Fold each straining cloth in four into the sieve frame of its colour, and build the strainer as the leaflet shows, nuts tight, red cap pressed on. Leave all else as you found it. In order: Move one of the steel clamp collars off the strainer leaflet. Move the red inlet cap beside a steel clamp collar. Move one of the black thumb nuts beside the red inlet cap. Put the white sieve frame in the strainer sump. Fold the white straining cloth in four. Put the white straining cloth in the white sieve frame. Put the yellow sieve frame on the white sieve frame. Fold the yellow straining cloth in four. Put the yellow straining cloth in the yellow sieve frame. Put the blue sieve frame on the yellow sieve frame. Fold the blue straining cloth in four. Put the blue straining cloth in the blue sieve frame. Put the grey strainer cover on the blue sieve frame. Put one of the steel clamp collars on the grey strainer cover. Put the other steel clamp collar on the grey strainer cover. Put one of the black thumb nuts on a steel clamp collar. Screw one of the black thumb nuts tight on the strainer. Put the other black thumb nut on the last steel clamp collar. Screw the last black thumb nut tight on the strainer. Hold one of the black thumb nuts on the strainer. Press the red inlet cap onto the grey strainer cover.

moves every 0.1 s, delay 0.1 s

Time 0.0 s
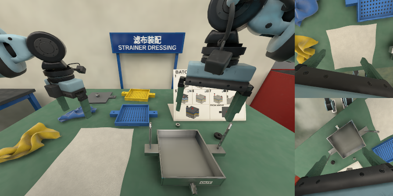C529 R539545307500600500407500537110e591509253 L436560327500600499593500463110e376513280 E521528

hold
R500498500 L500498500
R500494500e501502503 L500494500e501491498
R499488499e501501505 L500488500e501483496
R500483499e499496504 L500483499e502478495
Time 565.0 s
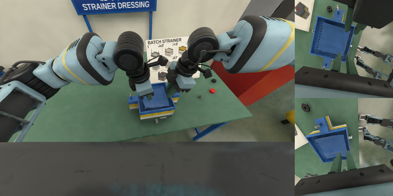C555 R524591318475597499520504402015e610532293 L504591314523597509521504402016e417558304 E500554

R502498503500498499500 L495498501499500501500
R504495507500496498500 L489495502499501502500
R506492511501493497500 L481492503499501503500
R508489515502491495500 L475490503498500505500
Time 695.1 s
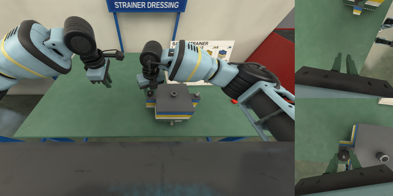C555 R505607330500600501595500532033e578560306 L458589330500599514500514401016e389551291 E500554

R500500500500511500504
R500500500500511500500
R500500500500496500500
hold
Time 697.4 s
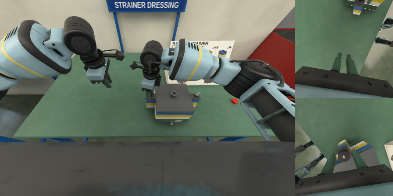C555 R505607330499600500528500596051e579558306 L458589330500599514500514401016e389551291 E500554

hold
R500500500
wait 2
R500500500500500500460
R500500500500500500460
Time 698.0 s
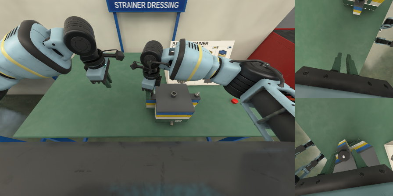C555 R505607330499600500529500596051e579558306 L458589330500599514500514401016e389551291 E500554

R500500500500500500460
R500500500500500500464
hold
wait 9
R500500500500502500500
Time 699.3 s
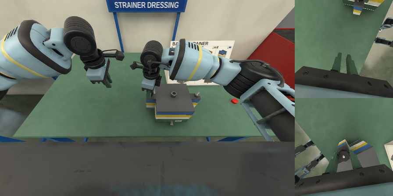C555 R505607330499600500529500596034e579558306 L458589330500599515500515401016e389551291 E500554

R500500500500507500500
R500500500500510500500
R500500500500511500500
R500500500500511500500
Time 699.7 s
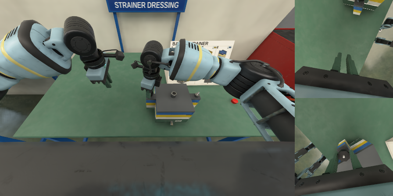C555 R505607330499600500540500592034e579558306 L458589330500599515500515401016e389551291 E500554

R500500500500511500500
R500500500500511500500
R500500500500511500500
R500500500500511500500
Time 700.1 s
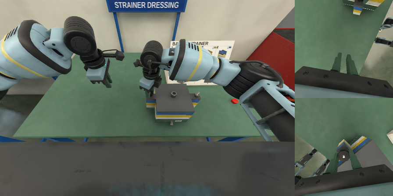C555 R505607330499600501554500584033e579558306 L458589330500599514500514401016e389551291 E500554

R500500500500511500500
R500500500500511500500
R500500500500512500500
R500500500500512500500
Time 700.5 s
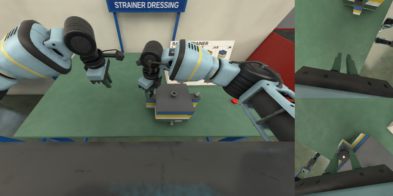C555 R505607330499600501567500574032e579559306 L458589330500599514500514401016e389551291 E500554

R500500500500498500500
hold
hold
hold
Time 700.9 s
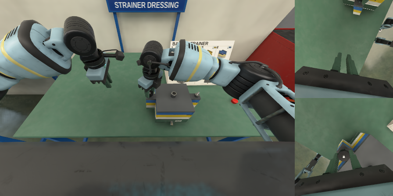C555 R505607330499600501566500575032e579559306 L458589330500599515500515401016e389551291 E500554

hold
R500500500500500500518
hold
hold
hold
